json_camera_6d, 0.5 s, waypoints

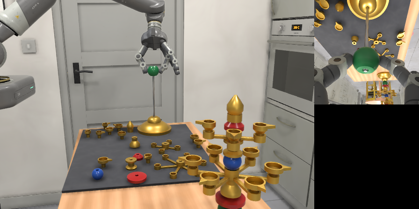R -15 -151 1225, -2 98 -22, 100 0 -7, 42, tips 0 -35 176, 30 98 175, 0 30 177, -30 96 176. Base. Camera 438, -2 -97 -25
{"arm": {"position": [-0.015, -0.151, 1.225], "rotation": [0.068, 0.219, 0.973, 0.998, 0.002, -0.070], "gripper": 0.042, "thumb": [0.000, -0.035, 0.176], "index": [0.030, 0.098, 0.175], "middle": [0.000, 0.030, 0.177], "ring": [-0.030, 0.096, 0.176]}, "base": [0.000, 0.000, 0.000]}

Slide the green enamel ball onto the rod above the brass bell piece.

{"arm": {"position": [-0.013, -0.040, 1.253], "rotation": [0.068, 0.216, 0.974, 0.998, 0.000, -0.070], "gripper": 0.028, "thumb": [0.000, -0.020, 0.172], "index": [0.030, 0.099, 0.175], "middle": [0.000, 0.009, 0.171], "ring": [-0.030, 0.095, 0.176]}, "base": [0.000, 0.000, 0.000]}
